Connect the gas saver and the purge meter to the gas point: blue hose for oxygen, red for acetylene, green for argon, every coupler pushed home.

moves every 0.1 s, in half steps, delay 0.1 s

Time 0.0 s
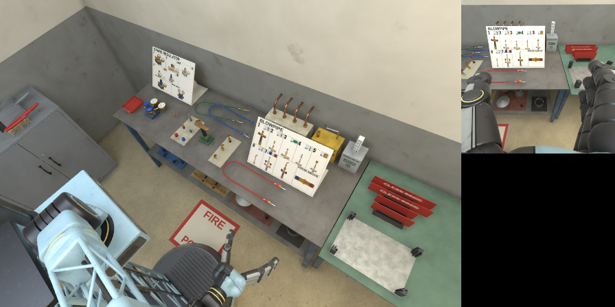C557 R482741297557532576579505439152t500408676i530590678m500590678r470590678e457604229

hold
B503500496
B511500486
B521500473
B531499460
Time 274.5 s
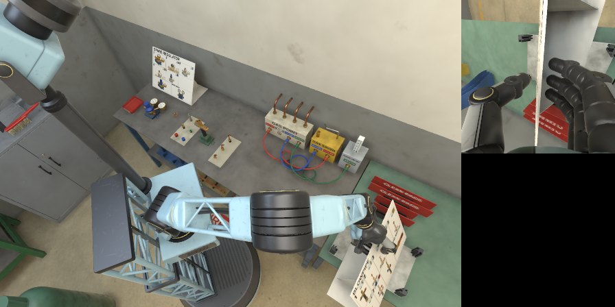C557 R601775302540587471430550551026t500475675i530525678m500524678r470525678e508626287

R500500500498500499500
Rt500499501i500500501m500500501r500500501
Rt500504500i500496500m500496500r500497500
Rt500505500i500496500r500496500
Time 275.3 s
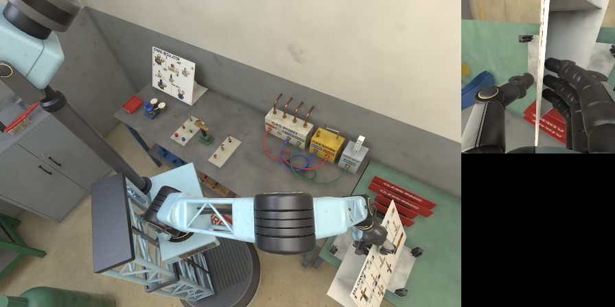C557 R602775302541586470430550551011t500482676i530518678m500516678r470518678e508626287

Rt500505500m500495500
Rt500505500i500495500m500495500r500495500
Rt500505500i500495500m500499500r500495500
Rt500504500i500495500m500501500r500495500
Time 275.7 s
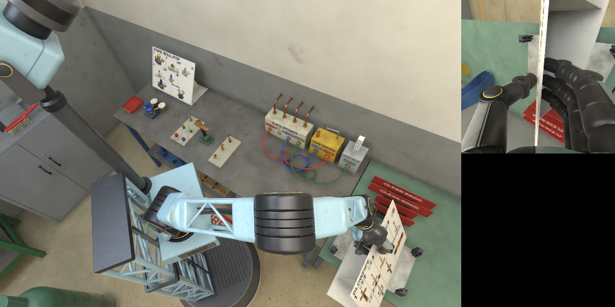C557 R602775302541586470430550551002t500487676i530513678m500513678r470513678e508626287

R500484500t500503498i500498499m500497499r500498499
R500464500t500516492i500492496m500490496r500492496
R498448499t500528484i500485493m500483493r500485493
R497446501t500532479i500482491m500481491r500482491
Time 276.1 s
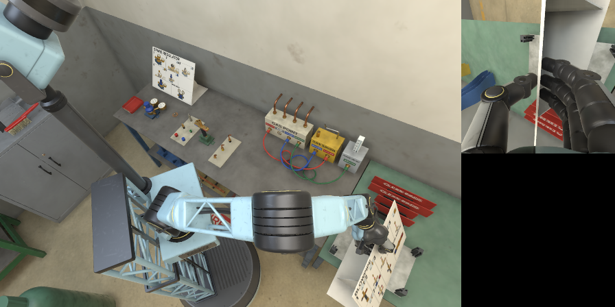C557 R602772302541586470430550551000t500489676i530511678m500512678r470512678e507624288

R499462502m500482492e480482495
Rt500532480i500481491m500481492r500482492e492496493
R501498498t500531481
hold
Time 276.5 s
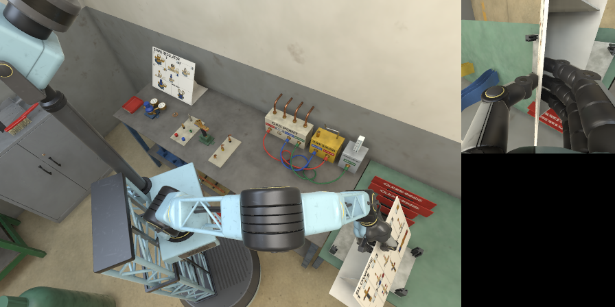C557 R602764301540587470430550551000t500491675i530511678m500511678r470511678e503620287

R499496502
R500474500
R500444500
R495420504
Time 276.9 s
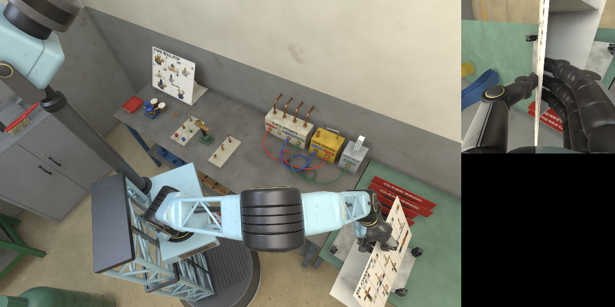C557 R602763302540587470430550551000t500491675i530511678m500511678r470511678e502619287

R490414508498502499500
R485428521500508500500e464464513
R478450533500514500500
R465474547498522499500
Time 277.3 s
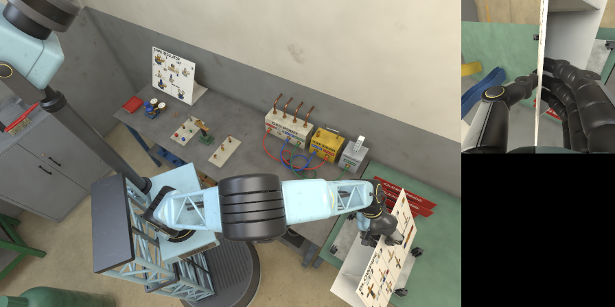C557 R599745305539587469432550554000t500491675i530511678m500511678r470511678e492608291

R453490563498528499500
R444500578498532499500
R437504586498536499500e517498557
R432508590497538501500e522504557
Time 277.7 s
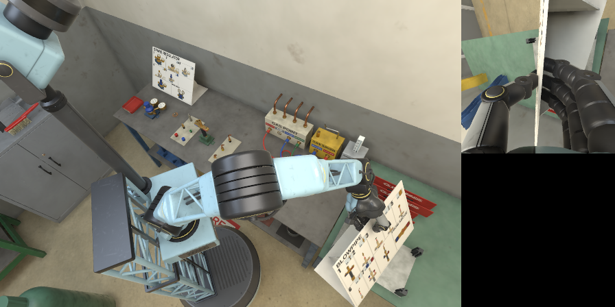C557 R591743316534586462443551565000t500491675i530511678m500511678r470511678e492606300

R432510590497540501500e522508560
R434510591499540502500
R434510591500540500500
R435510589498538499500
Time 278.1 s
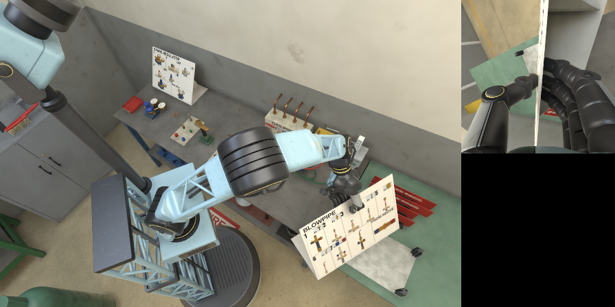C557 R576745335522586454464551578000t500491675i530511678m500511678r470511678e496607312

R435510589497538501500e527520556
R434508591499540502500e527524551
R433510588499540502500e525524555
R433510588497538501500e523522556
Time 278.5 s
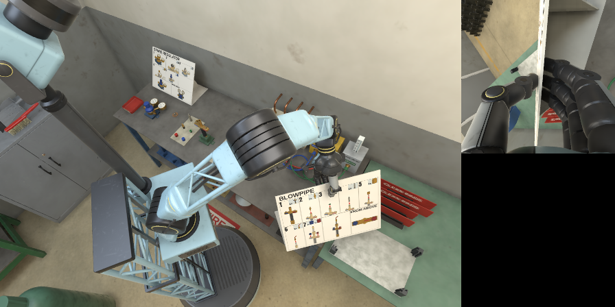C557 R560747357507586449491552585000t500491675i530511678m500511678r470511678e501611327

R432510590497538501500
R435510589499540502500
R434510586499540502500
R434510586499540502500e518526548
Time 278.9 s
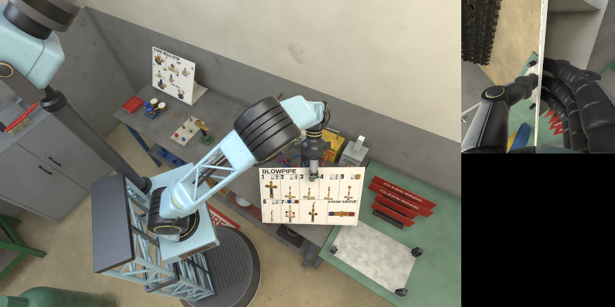C557 R548749373494585448512553584000t500491675i530511678m500511678r470511678e504614336

R433508588499538502500e517528545
R434510586499538502500
R436512583499538502500
R446522570499532502500
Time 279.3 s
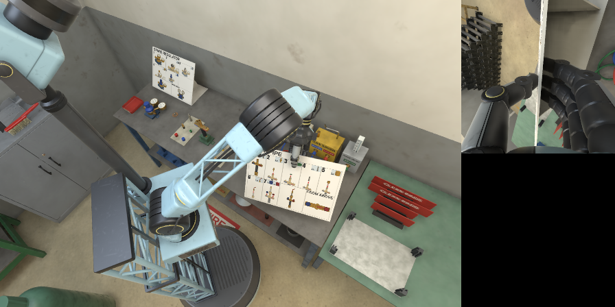C557 R533751392479585451535553577000t500491675i530511678m500511678r470511678e507619346

R458534554499526502500
R471550536499518502500
R481566524501512503500e532546521
R491572511e535550516
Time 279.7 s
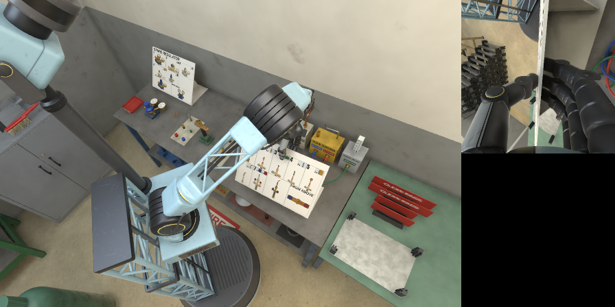C557 R524758405470584455549554569000t500491675i530511678m500511678r470511678e509624355

R499570502t500530482m500481491r500481491
R500558500
R499544502501500498500
R507522511506500494500
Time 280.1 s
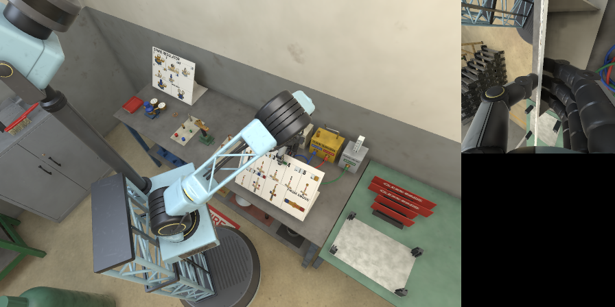C557 R523773406468584456550554567000t500491675i530511678m500511678r470511678e516634358

R517506522513500489500
R526500534521500485500
R532498540526500480500
R533498543528500480500
